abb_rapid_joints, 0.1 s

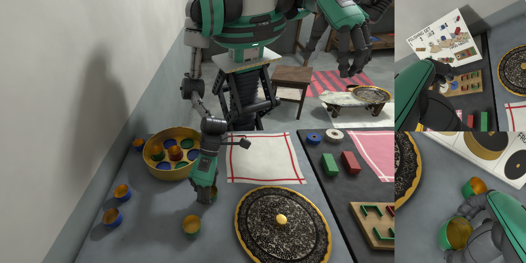R joints 8 16 4 96 -8 -73 40, 490 -387 27, -1 -1 -100, 75 -66 0, 47, tips 15 13 125, 24 75 125, 6 76 125, -10 40 64, -21 39 58. L joints 87 7 -64 92 46 -105 68, 491 -74 385, 0 0 -100, -100 0 0, 96, tips 15 12 123, 21 -106 124, 4 -106 125, -13 -107 122, -28 -104 102. Torso joints 336. Base. Camera 838 -465 586, -75 15 -64, 29 95 -12
T_ROB_R: MoveAbsJ [7.5,16.4,4.1,95.7,-7.7,-73.2,39.9], vmax, fine, tool0;
T_ROB_R: g_MoveTo 46.9;
T_ROB_R: Set_thumb [15.2,13.4,124.6];
T_ROB_R: Set_index [23.7,75.0,125.5];
T_ROB_R: Set_middle [6.2,75.5,125.4];
T_ROB_R: Set_ring [-9.9,40.0,64.0];
T_ROB_R: Set_little [-21.2,39.1,57.7];
T_ROB_L: MoveAbsJ [86.7,7.2,-64.0,91.5,46.4,-105.3,68.0], vmax, fine, tool0;
T_ROB_L: g_MoveTo 96.0;
T_ROB_L: Set_thumb [15.1,12.0,123.1];
T_ROB_L: Set_index [21.1,-105.7,124.2];
T_ROB_L: Set_middle [4.0,-106.3,125.3];
T_ROB_L: Set_ring [-12.5,-106.9,121.6];
T_ROB_L: Set_little [-28.1,-104.4,102.2];
Set_torso [336.2];
Set_base [0.0,0.0,0.0];

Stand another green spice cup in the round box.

T_ROB_R: MoveAbsJ [8.0,16.7,4.5,98.1,-7.1,-75.9,39.0], vmax, fine, tool0;
T_ROB_R: g_MoveTo 31.9;
T_ROB_R: Set_thumb [15.8,25.4,123.7];
T_ROB_R: Set_index [22.8,68.8,124.6];
T_ROB_R: Set_middle [6.2,68.6,123.9];
T_ROB_R: Set_ring [-9.9,40.0,61.1];
T_ROB_R: Set_little [-20.5,39.3,56.4];
T_ROB_L: MoveAbsJ [86.7,7.2,-64.0,91.6,46.4,-105.4,68.0], vmax, fine, tool0;
